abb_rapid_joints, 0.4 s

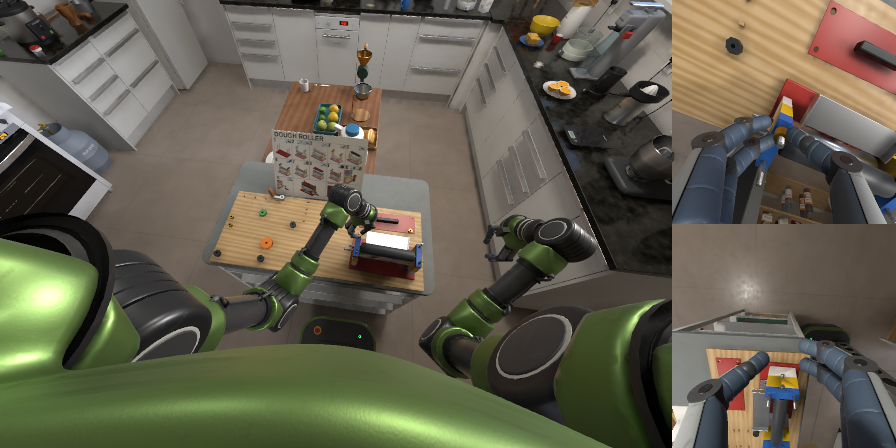R joints 40 3 124 29 -97 143, 425 -440 1163, 0 0 -100, -99 -14 0, 31, tips 0 -25 145, 12 24 147, -12 24 146. L joints -27 8 102 28 -83 138, 472 -32 1068, -5 3 -100, 29 -95 -4, 13, tips 0 11 146, 12 -22 146, -12 -16 148. Torso joints 839. Base. Head 8 62. Camera 97 7 1825, 46 6 -88, 13 -99 0
T_ROB_R: MoveAbsJ [39.9,3.3,124.3,28.6,-96.9,143.5], vmax, fine, tool0;
T_ROB_R: g_MoveTo 31.4;
T_ROB_R: Set_thumb [0.0,-24.7,145.1];
T_ROB_R: Set_index [11.5,23.9,146.6];
T_ROB_R: Set_middle [-11.5,23.8,146.2];
T_ROB_L: MoveAbsJ [-26.5,8.0,101.8,27.8,-83.5,137.8], vmax, fine, tool0;
T_ROB_L: g_MoveTo 13.0;
T_ROB_L: Set_thumb [0.0,11.1,145.6];
T_ROB_L: Set_index [11.5,-22.2,146.3];
T_ROB_L: Set_middle [-11.5,-15.7,147.9];
Set_torso [838.5];
Set_base [0.0,0.0,0.0];
Set_head [7.6,61.9];

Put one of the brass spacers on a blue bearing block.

T_ROB_R: g_MoveTo 31.6;
T_ROB_R: Set_thumb [0.0,-25.0,145.0];
T_ROB_R: Set_index [11.5,24.0,146.6];
T_ROB_R: Set_middle [-11.5,23.7,146.2];
T_ROB_L: MoveAbsJ [-26.6,7.6,100.2,27.9,-81.7,136.9], vmax, fine, tool0;
T_ROB_L: g_MoveTo 0.0;
T_ROB_L: Set_thumb [0.0,8.3,144.7];
T_ROB_L: Set_index [11.5,-22.5,146.4];
T_ROB_L: Set_middle [-11.5,-10.9,146.4];
Set_base [0.0,0.1,0.0];
